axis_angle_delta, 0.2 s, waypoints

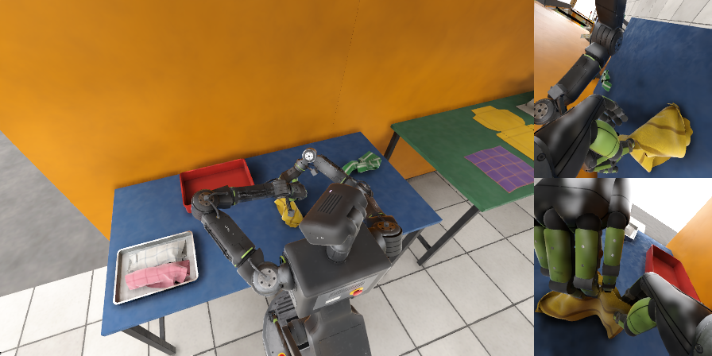R 496 -43 898, -17 8 -98, 3 100 7, 0, tips 15 31 123, 21 47 125, 2 47 125, -12 47 122, -28 86 110. L 413 -42 946, 37 0 -93, -2 100 -1, 33, tips 15 -23 124, 21 -71 125, 4 -71 125, -12 -72 122, -28 -74 109. Base. Camera -243 296 1909, 64 -20 -74, -31 -95 -2

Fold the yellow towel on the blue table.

right position: 0.1 0.1 0.0; gripper: 0.0; thumb: 0.4 3.1 -1.3; index: -0.3 -1.8 -0.9; middle: 0.3 -0.9 -0.5; ring: 0.0 0.0 0.0; little: 0.0 0.0 0.0
left position: -0.9 0.3 2.0; rotation: 0.58 0.81 -0.09 0.9; gripper: 3.3; thumb: 0.0 0.0 0.0; index: 0.0 0.0 0.0; middle: -0.1 -0.1 0.1; ring: 0.0 0.0 0.0; little: 0.0 0.0 0.0
base: 0.0 0.0 0.0
